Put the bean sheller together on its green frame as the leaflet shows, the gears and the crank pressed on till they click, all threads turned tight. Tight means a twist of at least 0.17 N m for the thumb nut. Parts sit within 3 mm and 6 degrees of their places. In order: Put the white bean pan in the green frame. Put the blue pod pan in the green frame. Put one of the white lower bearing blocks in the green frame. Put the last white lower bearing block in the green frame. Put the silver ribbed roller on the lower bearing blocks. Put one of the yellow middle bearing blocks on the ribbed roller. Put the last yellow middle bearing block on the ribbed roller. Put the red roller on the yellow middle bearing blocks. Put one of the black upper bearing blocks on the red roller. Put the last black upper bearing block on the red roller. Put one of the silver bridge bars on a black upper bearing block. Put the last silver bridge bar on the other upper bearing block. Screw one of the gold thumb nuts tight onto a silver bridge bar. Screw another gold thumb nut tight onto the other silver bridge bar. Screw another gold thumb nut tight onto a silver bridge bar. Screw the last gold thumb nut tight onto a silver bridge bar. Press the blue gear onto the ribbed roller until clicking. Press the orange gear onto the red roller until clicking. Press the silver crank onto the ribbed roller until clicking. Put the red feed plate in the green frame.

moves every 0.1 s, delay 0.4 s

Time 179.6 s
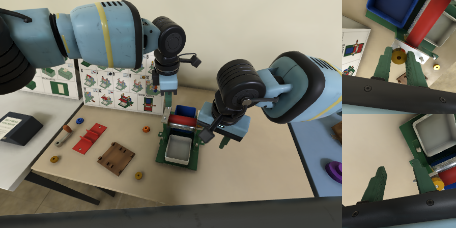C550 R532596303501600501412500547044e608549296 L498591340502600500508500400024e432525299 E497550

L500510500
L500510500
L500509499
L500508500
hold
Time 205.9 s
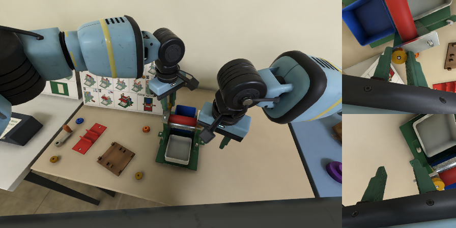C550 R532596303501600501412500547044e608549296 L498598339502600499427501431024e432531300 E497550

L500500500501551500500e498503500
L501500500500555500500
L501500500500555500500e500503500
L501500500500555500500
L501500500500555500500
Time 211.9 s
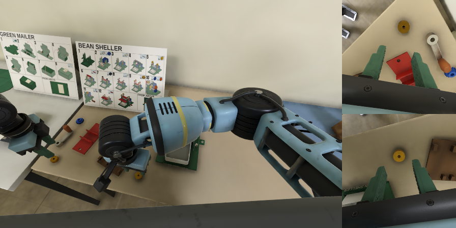C550 R471621290500600500402500522044e547564304 L389620306501600500445500583044e357546239 E497550

hold
hold
hold
R500510500500499500500
R500521500
R499526500
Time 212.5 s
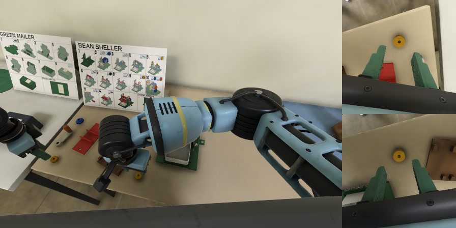C550 R471621290500600500402500522044e547564304 L386622305500600501425500566044e357546236 E497550

R499525500
R500522500
R501519500
R500511500
R500504500
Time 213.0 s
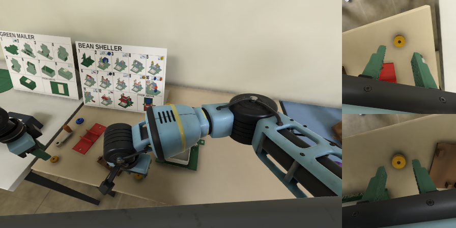C550 R471631290501600500402500521044e546568302 L386622305500600501425500566044e357546236 E497550

hold
R500500500500500500460
R500500500500500500460
R500500500500500500460
R500500500500500500473
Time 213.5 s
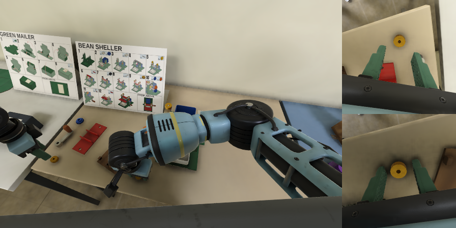C550 R471636290500600500402500521044e546571302 L386622305500600501425500566044e357546236 E497550

hold
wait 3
R503484502500495500500
R506468505500489500500
R512461510500485500500
R519460515500484500500
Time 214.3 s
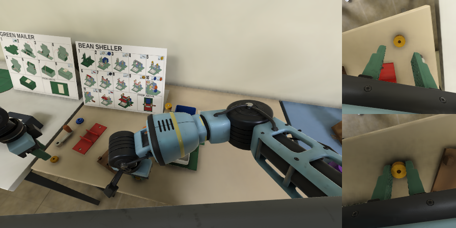C550 R471636290500600500402500521023e546571302 L386622305500600501425500566044e357546236 E497550

R524461519500484500500
R527463521500485500500
R530466522500486499500
R531468523500487499500
R532470525500487500500
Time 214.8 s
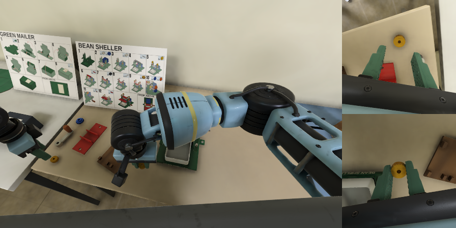C550 R479616296500600501400500495023e556558307 L386622305501600501425500566044e357546236 E497550

R533472526500487500500
R534473526500487499500
R534475526500487499500
R535477527500486500500
R536479528500485500500
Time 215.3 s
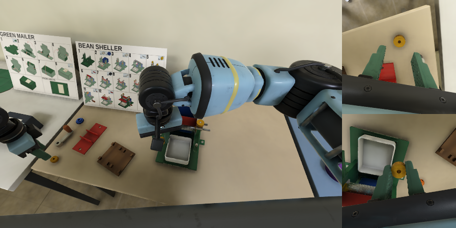C550 R498597311500600501406500467022e573548308 L386622305501600501425500566044e357546236 E497550

R537483527500484499500
R535487526500483499500
R529494522500483500500
R523502518500483500500
R515511512500484500500
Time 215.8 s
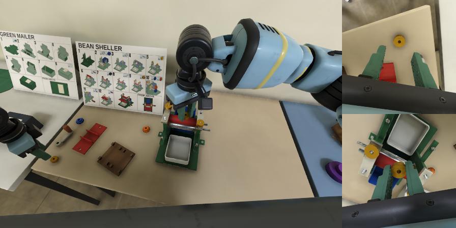C550 R517585325500600500419500442022e589542304 L386622305500600501425500566044e357546236 E497550

R508516506500487500500
R503511502501493500500
hold
hold
R500504499499500499500
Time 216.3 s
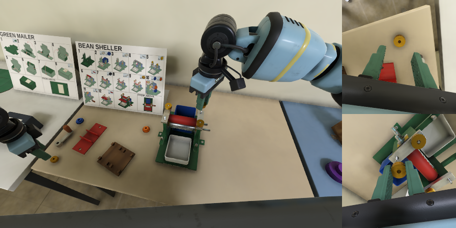C550 R526588332500600500437500422022e597543302 L386622305500600501425500566044e357546236 E497550

R500508500
R500511500
R500511500
R500509500
R500507500
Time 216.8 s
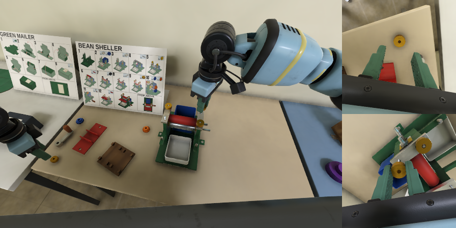C550 R527592333501600500438500421022e597545302 L386622305500600501425500566044e357546236 E497550

R500504500
hold
hold
R499502499500525500500
R499502499500549500500
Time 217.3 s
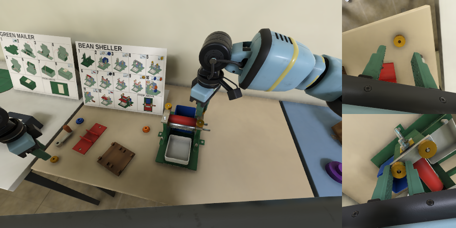C550 R527595333501600500438500421022e597547302 L386622305500600501425500566044e357546236 E497550

R499502499501557500500
R499502499501557500500
R499502499500557500500e501500500
R499502499500558500500
R499502499500558500500
R499501499500558500500
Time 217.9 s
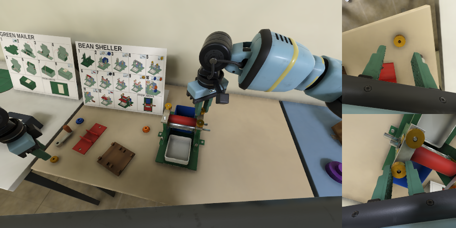C550 R527595333500600500403501478022e597548301 L386622305500600501425500566044e357546236 E497550

R499501499500558500500
R499501499500558500500
R498501499500558500500e500499500
R498501499500558500500
R498501500500558500500
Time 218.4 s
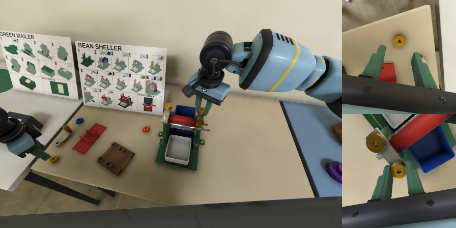C550 R527595333500600500443500582022e597548301 L386622304500600501425500566044e357546236 E497550

R499501500500558500500
R499501500500558500500
R499501500500558499500
R498501500500558499500e498499501
R499501500500558500500
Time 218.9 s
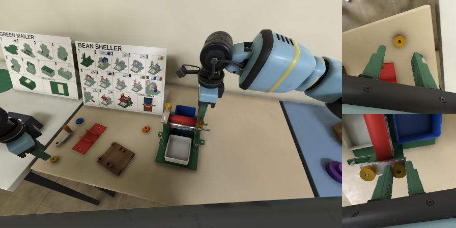C550 R527595333500600500536500593022e597548301 L386622305500600501425500566044e356546236 E497550

R499501500500558500500
R499501500500558500500
R499501500500558500500
R499501500500558499500e500499500
R499501500500558499500
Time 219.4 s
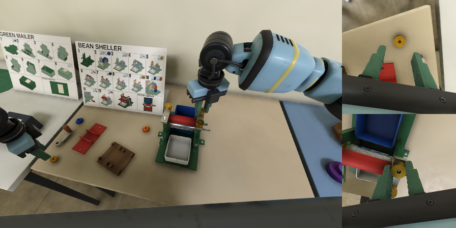C550 R527595332500600500599500511022e597549301 L386622304500600501425500566044e357546236 E497550

R499501500500558500500
R499501500500557500500
R499501500500553500500
R499501500500534500500
hold
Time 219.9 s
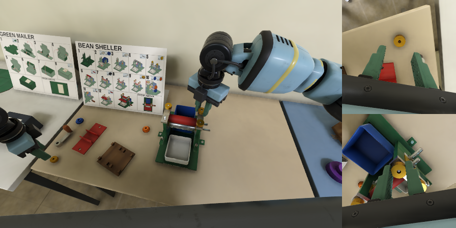C550 R527595333500600500546500411022e597550301 L386622305500600501425500566044e357546236 E497550

hold
hold
R499501500500500500510
hold
R500500500
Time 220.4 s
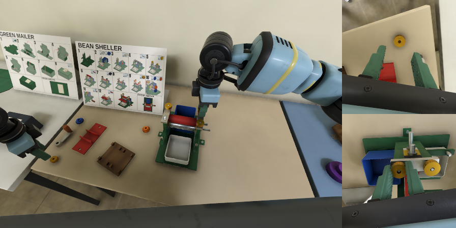C550 R527595333500600500497500400022e597551301 L386622304500600501425500566044e357546236 E497550

hold
R500499500500487500500
R500499500500464500500
R500500500500449500500
R500500500500445500500e500495500
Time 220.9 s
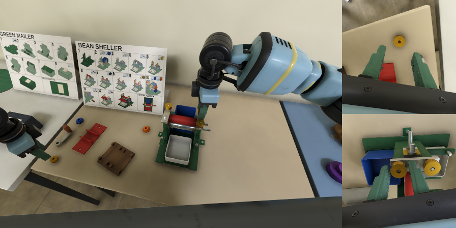C550 R527595332500600500497500400032e597551301 L386622304500600501425500566044e357546236 E497550

R500500500500444500500
R500500500500443500500
R500501500500443500500
R500500500500444500500
R500499500500444500500
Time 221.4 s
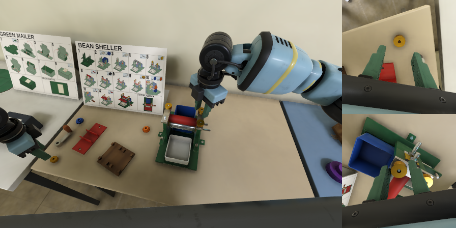C550 R527595333500600500567500426032e597549301 L386622305500600501425500566044e357546236 E497550

R500499500500443500500
R500500500500443500500
R500501500500444500500
R500500500500444500500
R500500500499443500500
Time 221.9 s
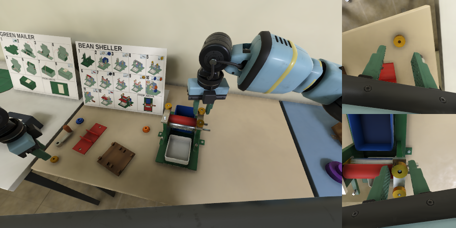C550 R527595333500600500594499534032e597549301 L386622305500600501425500566044e357546236 E497550

R500500500499443500500
R500500500500444501500
R500500500500444501500e502496500
R500500500500444500500 Le500497501
R500500500500444500500
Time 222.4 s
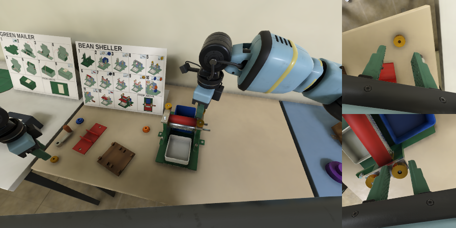C550 R527595333501600500525500597032e597549302 L386622305500600501425500566044e357546236 E497550

R500499500500444500500
R501501500500444500500
R500500500500443500500
R500500500500443500500
R500500500500443500500
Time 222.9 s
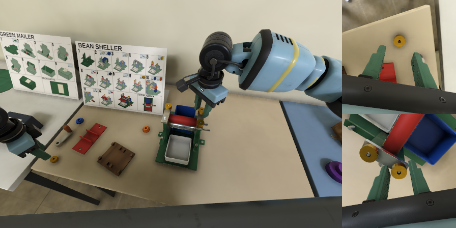C550 R527595333500600500428500569032e597547301 L386622305501600501425500566044e357546236 E497550

R500500500500443500500
R500500500500450500500
R500500500500466500500
R500500500500482500468
R500500500500493500500
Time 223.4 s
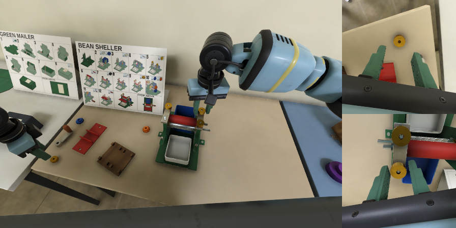C550 R527595332500600500405500470032e597547301 L386622305500600501425500566044e357546236 E497550

hold
hold
hold
hold
R499500499500524500500
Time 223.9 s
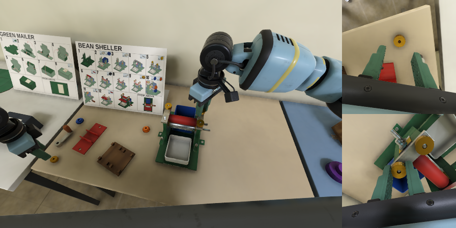C550 R527595333500600501427501432022e597547301 L386622305500600501425500566044e357546236 E497550

R499500499500547500500e499498501
R499500499500555500500
R499500499500556500500
R499500499500557500500
R499500499500557500500
R499500499500556500500
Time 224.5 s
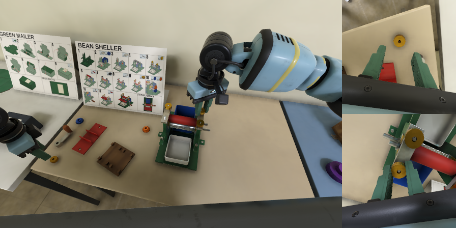C550 R527595332500600501401500490022e597547301 L386621304500600501425500566044e357546236 E497550

R499500499500556500500e499498500
R499500499500557500500
R499500499500557500500
R499500500500556500500
R499500500500557500500
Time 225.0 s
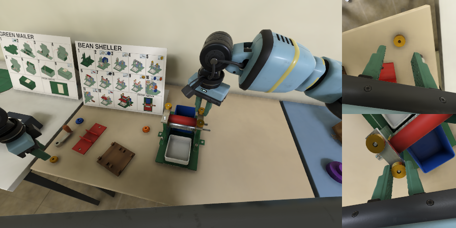C550 R527595332500600500434500575022e597548301 L386622304500600501425500566044e357546236 E497550

R499500500500557500500
R499500500500556500500e501499500
R499500500500557500500
R499500500500557500500
R499500500500557500500
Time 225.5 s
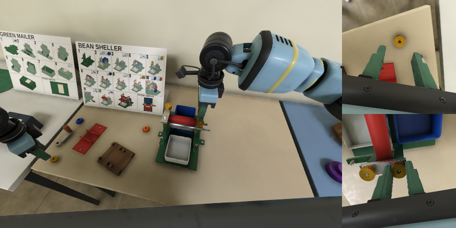C550 R527595333500600500543500590022e597549301 L386622305500600501425500566044e357546236 E497550

R499500500500557499500
R499500500500556499500e498499501
R499500500500556500500
R499500500500556500500
R499500500500556500500
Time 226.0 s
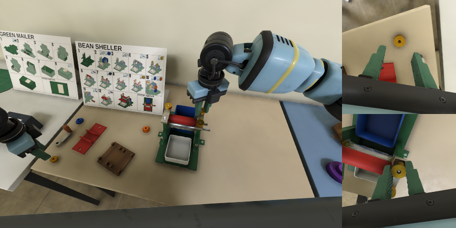C550 R527595332500600500599500516022e597549301 L386622305500600501425500566044e357546236 E497550

R499500500500556500500
R499500500500556499500e499499500
R499500500500556499500
R499500500500552500500
R499500500500532500500
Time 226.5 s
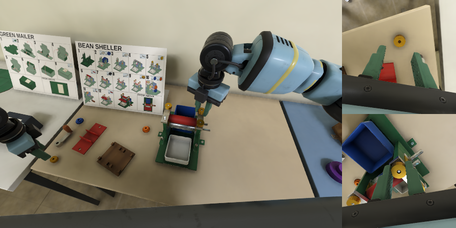C550 R527595332500600500563500422022e597550301 L386622304500600501425500566044e357546236 E497550

R499500500500511500500
R499500500500502500500
hold
hold
R499500500500499500510
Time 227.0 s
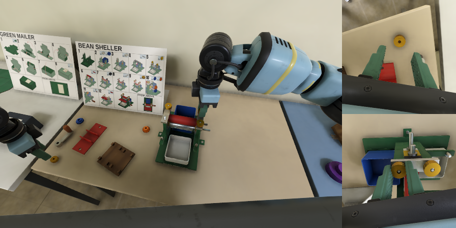C550 R527596333500600500497500400022e597551301 L386622305500600501425500566044e357546236 E497550

hold
hold
hold
R501500500500496500500
R500500500500477500500
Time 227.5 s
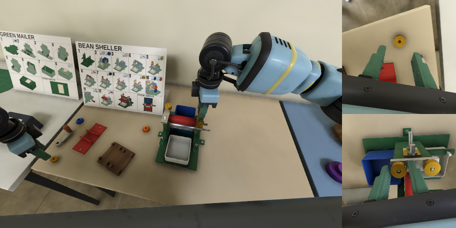C550 R527596333500600500497500400032e597551301 L386622305500600501425500566044e357546236 E497550

R500500500500455500500
R500500500500445500500
R500500500500444500500
R500500500500444500500
R500500500500443500500
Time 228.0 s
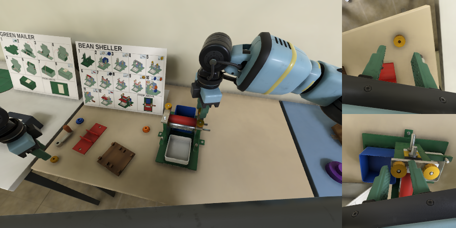C550 R527596333500600500531500405032e596551301 L386622305500600501425500566044e357546236 E497550

R500500500500443500500e501495500
R500500500500444500500
R500500500499444500500
R500500500499443500500
R500500500500443501500
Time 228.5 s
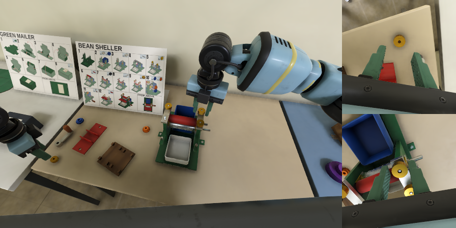C550 R527596333500600501598500481032e597549301 L386622305500600501425500566044e357546236 E497550

R500500500500444501500
R500500500500444500500
R500500500500444500500
R500500500500443500500
R500500500500443500500
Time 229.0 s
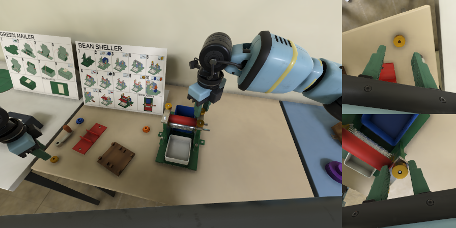C550 R527596333500600500564500577032e597549301 L386622305500600501425500566044e357546236 E497550

R500500500500443500500
R500500500500444500500
R500500500500444500500e501496500
R500500500499443500500
R500500500499444500500
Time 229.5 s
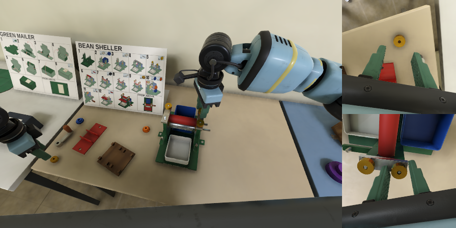C550 R527596333500600500463500593032e597549301 L386622305500600501425500566044e357546236 E497550

R500500500500444500500
R500500500500443500500
R500500500500443500500
R500500500500445500500
R500500500500458500500
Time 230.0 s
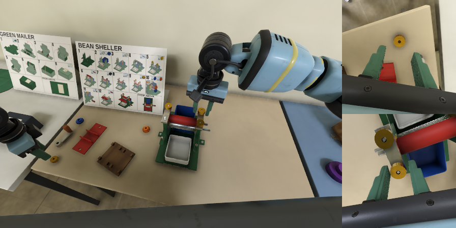C550 R527595332500600500401500512032e597547301 L386622305500600501425500566044e357546236 E497550

R500500500500475500468
R500500500500488500500
hold
hold
hold
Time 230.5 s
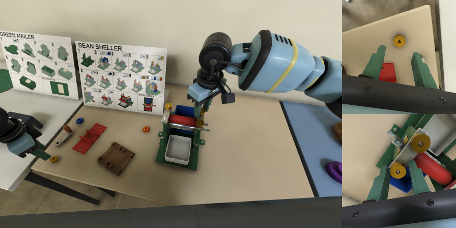C550 R527596333501600501425501434023e597547301 L386622305500600501425500566044e357546236 E497550

hold
R499500499500524500500
R499500499500547500500e500498500
R499500499500556500500
R499500499500557500500
R499500499500557500500
